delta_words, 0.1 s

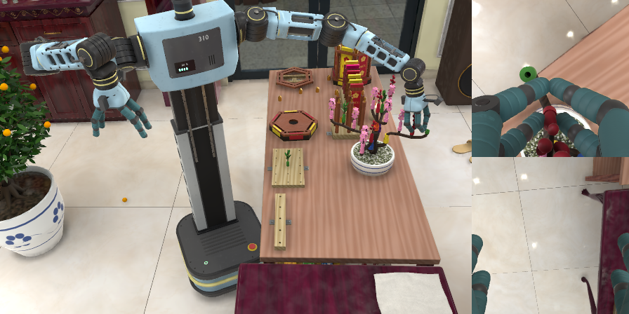R -360 627 898, 0 100 0, 99 0 -16, 112, tips 19 -66 131, 19 66 131, -19 66 131, -19 -66 131. L 568 959 1234, 18 96 -20, -68 -2 -73, 0, tips 18 5 130, 19 -8 130, -19 -12 132, -19 12 131. Base. Camera 1197, -6 64 77, 100 9 0

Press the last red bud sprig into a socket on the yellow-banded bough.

R right 0 tipaway 0r500500500 L up 2 open 1t500498499i500503499m500507498r500494497 B500500500
